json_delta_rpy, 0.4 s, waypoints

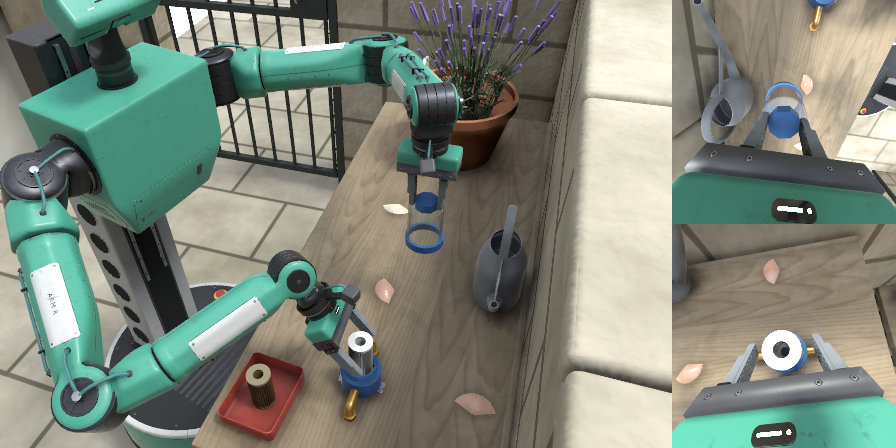R 670 -92 111, 56 15 -82, 27 -96 1, 80. L 665 170 279, 0 1 -100, -98 -21 -1, 44. Camera 1003 -616 974, -43 61 -66, 84 54 -5

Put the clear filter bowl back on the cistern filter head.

{"right": {"position": {"x": -51.7, "y": -42.5, "z": 53.7}, "rotation": {"roll": 0.0, "pitch": -0.2, "yaw": -1.4}, "grip": 0.84}, "left": {"position": {"x": 0.9, "y": -99.4, "z": 3.1}, "rotation": {"roll": 0.1, "pitch": -0.1, "yaw": 0.0}, "grip": 0.31}}
